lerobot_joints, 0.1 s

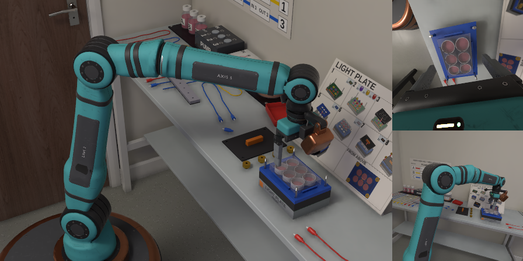R joints 35 7 89 1 85 45, 607 -383 143, 0 1 -100, 99 17 0, 110. Base. Camera -118 -1504 1110, 30 77 -56, 93 -37 -2
{"j1.pos": 35.2, "j2.pos": 6.7, "j3.pos": 88.6, "j4.pos": 0.5, "j5.pos": 84.8, "j6.pos": 45.3, "grip.pos": 100, "forward.pos": 0.0, "left.pos": 0.0, "turn_left.pos": 0.0}

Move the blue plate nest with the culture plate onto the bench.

{"j1.pos": 35.8, "j2.pos": 7.2, "j3.pos": 88.6, "j4.pos": 0.3, "j5.pos": 84.0, "j6.pos": 47.7, "grip.pos": 100, "forward.pos": -0.1, "left.pos": 0.1, "turn_left.pos": 0.0}
